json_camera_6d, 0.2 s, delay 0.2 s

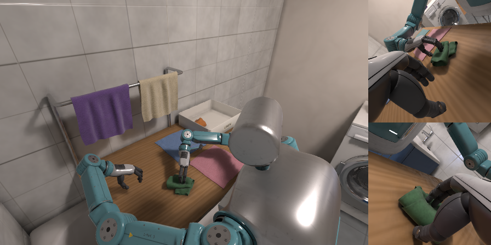R 0 289 949, -6 98 19, -17 17 -97, 52, tips 15 13 124, 21 80 125, 4 80 125. L -233 278 835, 19 79 59, -84 44 -32, 46, tips 15 -16 124, 21 -77 125, 4 -77 125. Base. Camera 762, -1 -86 -51
{"right": {"position": [0.000, 0.289, 0.949], "rotation": [0.983, 0.086, -0.161, -0.174, 0.174, -0.969], "gripper": 0.052, "thumb": [0.015, 0.013, 0.124], "index": [0.021, 0.080, 0.125], "middle": [0.004, 0.080, 0.125]}, "left": {"position": [-0.233, 0.278, 0.835], "rotation": [0.506, 0.437, -0.743, -0.842, 0.437, -0.317], "gripper": 0.046, "thumb": [0.015, -0.016, 0.124], "index": [0.021, -0.077, 0.125], "middle": [0.004, -0.077, 0.125]}, "base": [0.000, 0.000, 0.000]}

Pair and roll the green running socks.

{"right": {"position": [-0.001, 0.294, 0.944], "rotation": [0.983, 0.082, -0.164, -0.173, 0.130, -0.976], "gripper": 0.037, "thumb": [0.015, 0.021, 0.124], "index": [0.021, 0.072, 0.125], "middle": [0.004, 0.072, 0.125]}, "left": {"position": [-0.233, 0.278, 0.835], "rotation": [0.506, 0.438, -0.743, -0.842, 0.437, -0.317], "gripper": 0.047, "thumb": [0.015, -0.016, 0.125], "index": [0.021, -0.078, 0.125], "middle": [0.004, -0.077, 0.125]}, "base": [0.000, 0.000, 0.000]}
